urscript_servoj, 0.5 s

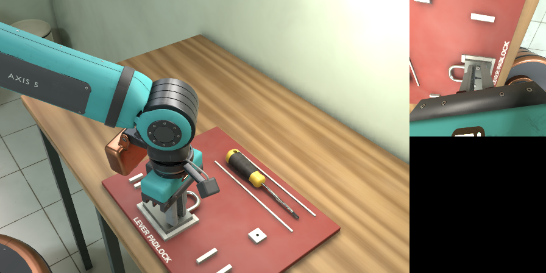R joints 50 0 112 0 68 -151, 435 -438 43, 0 0 -100, -98 -19 0, 15. Camera 117 -820 641, 55 53 -64, 69 -72 0
servoj([0.8648, 0.0060, 1.9523, 0.0037, 1.1795, -2.6280])
rq_move(221)

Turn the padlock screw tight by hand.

servoj([0.8642, 0.0065, 1.9503, 0.0020, 1.1826, -1.9601])
rq_move(255)
